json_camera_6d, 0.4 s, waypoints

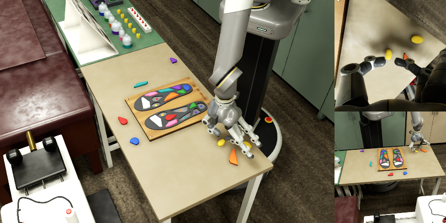R 202 94 1225, 8 73 68, 79 37 -50, 21, tips 0 -23 158, 30 124 157, 0 21 160, -30 125 157. Base. Camera 986, -1 -69 -72
{"arm": {"position": [0.202, 0.094, 1.225], "rotation": [0.614, -0.576, 0.541, 0.785, 0.371, -0.496], "gripper": 0.021, "thumb": [0.000, -0.023, 0.158], "index": [0.030, 0.124, 0.157], "middle": [0.000, 0.021, 0.160], "ring": [-0.030, 0.125, 0.157]}, "base": [0.000, 0.000, 0.000]}

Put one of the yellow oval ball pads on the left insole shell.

{"arm": {"position": [0.201, 0.114, 1.247], "rotation": [0.622, -0.565, 0.542, 0.779, 0.380, -0.499], "gripper": 0.021, "thumb": [0.000, -0.024, 0.158], "index": [0.030, 0.124, 0.158], "middle": [0.000, 0.021, 0.160], "ring": [-0.030, 0.124, 0.157]}, "base": [0.000, 0.000, 0.000]}
